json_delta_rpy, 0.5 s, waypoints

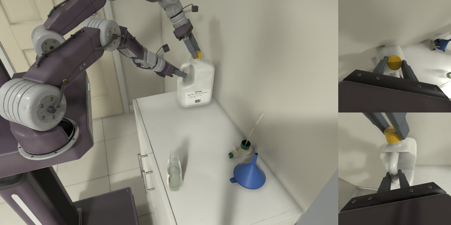R 574 239 973, 78 23 -58, 28 -96 1, 24. L 642 234 1071, 42 -27 -87, -54 -84 1, 47. Camera 247 -672 1529, 21 74 -64, 96 -29 -3

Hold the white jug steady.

{"right": {"position": {"x": -0.2, "y": -0.3, "z": 0.8}, "rotation": {"roll": 0.6, "pitch": 0.1, "yaw": -0.4}, "grip": 0.00}, "left": {"position": {"x": -1.0, "y": 0.4, "z": -3.3}, "rotation": {"roll": 0.3, "pitch": -0.4, "yaw": -12.8}, "grip": 0.57}}
